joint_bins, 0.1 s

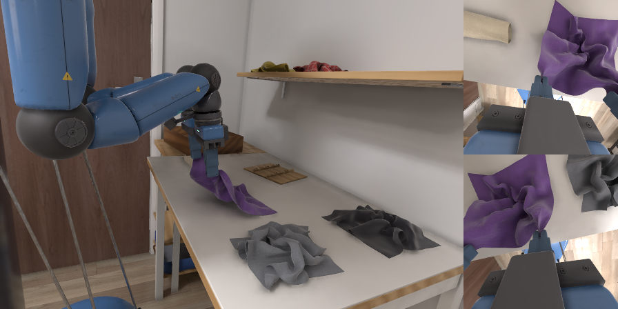R joints -27 -7 120 -5 -105 31, 379 -81 119, 15 -1 -99, -9 -100 0, 3. L joints -26 -6 118 -4 -105 25, 388 82 119, 14 0 -99, 0 -100 0, 3. Torso joints 704. Base. Camera 132 -685 336, 43 87 -25, 90 -42 8

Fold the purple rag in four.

128 130 135 126 124 124 0 128 129 135 126 123 126 3 128 128 128 128
